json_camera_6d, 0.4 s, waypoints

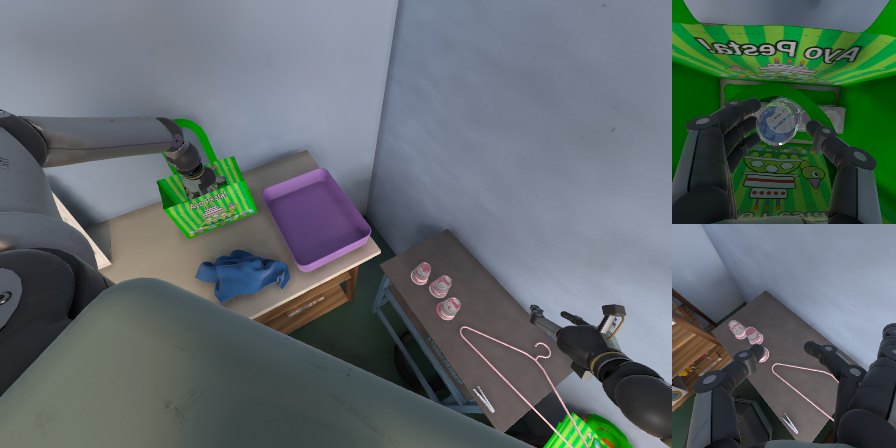R 491 204 596, 17 -24 96, 98 18 -13, 46, tips 0 -33 145, 23 103 129, 0 31 146, -23 102 129. L -430 -109 896, -16 29 95, 88 -39 26, 55, tips 0 35 145, 23 -35 147, 0 -37 147, -23 -35 147. Base. Head 22 55. Camera 789, 0 -57 -82
{"right": {"position": [0.491, 0.204, 0.596], "rotation": [0.142, -0.955, -0.259, 0.976, 0.179, -0.125], "gripper": 0.046, "thumb": [0.000, -0.033, 0.145], "index": [0.023, 0.103, 0.129], "middle": [0.000, 0.031, 0.146], "ring": [-0.023, 0.102, 0.129]}, "left": {"position": [-0.430, -0.109, 0.896], "rotation": [-0.439, -0.877, 0.194, 0.885, -0.385, 0.263], "gripper": 0.055, "thumb": [0.000, 0.035, 0.145], "index": [0.023, -0.035, 0.147], "middle": [0.000, -0.037, 0.147], "ring": [-0.023, -0.035, 0.147]}, "base": [0.000, 0.000, 0.000], "head": [0.385, 0.962]}

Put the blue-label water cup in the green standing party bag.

{"right": {"position": [0.491, 0.204, 0.596], "rotation": [0.141, -0.957, -0.255, 0.976, 0.178, -0.126], "gripper": 0.046, "thumb": [0.000, -0.033, 0.145], "index": [0.023, 0.102, 0.129], "middle": [0.000, 0.032, 0.147], "ring": [-0.023, 0.103, 0.129]}, "left": {"position": [-0.429, -0.137, 0.852], "rotation": [-0.440, -0.877, 0.194, 0.885, -0.385, 0.262], "gripper": 0.067, "thumb": [0.000, 0.043, 0.145], "index": [0.023, -0.041, 0.146], "middle": [0.000, -0.041, 0.146], "ring": [-0.023, -0.040, 0.147]}, "base": [0.000, 0.000, -0.001], "head": [0.383, 0.962]}
